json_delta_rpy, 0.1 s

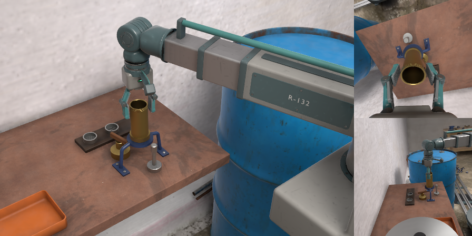R 636 214 179, 0 0 -100, 21 98 0, 63. Camera -279 803 929, 64 -50 -58, -61 -79 1

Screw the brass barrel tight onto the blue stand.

{"arm": {"grip": 0.42}}
